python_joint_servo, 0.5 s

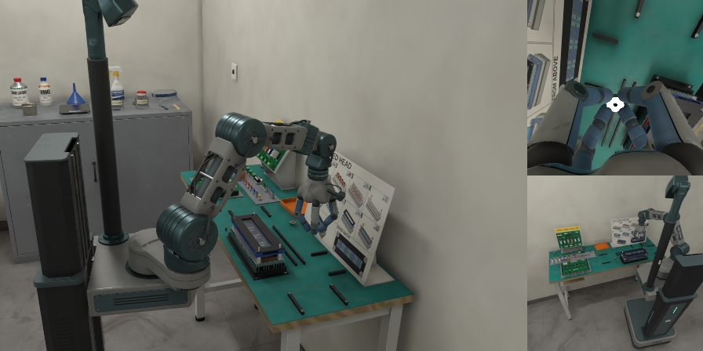R joints 60 -89 29 83 0 68 -132, 531 61 128, 1 0 -100, -94 34 -1, 18, tips 0 -18 156, 18 0 157, 0 19 157, -19 0 157. Torso joints 537. Base. Camera 92 -1200 792, 20 91 -36, 98 -20 3
arm.servo_j([1.056, -1.546, 0.503, 1.443, 0.008, 1.187, -2.307])
arm.gripper.move(0.018)
arm.move_thumb(0.000, -0.018, 0.156)
arm.move_index(0.018, 0.000, 0.157)
arm.move_middle(0.000, 0.019, 0.157)
arm.move_ring(-0.019, 0.000, 0.157)
torso.move(0.537)
base.move(0.000, 0.000, 0.000)

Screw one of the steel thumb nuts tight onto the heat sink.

arm.servo_j([1.226, -1.780, 0.241, 1.774, 0.010, 1.124, -2.678])
arm.gripper.move(0.004)
arm.move_thumb(0.000, 0.001, 0.146)
arm.move_index(-0.011, 0.000, 0.139)
arm.move_middle(0.000, -0.011, 0.138)
arm.move_ring(0.008, 0.000, 0.140)
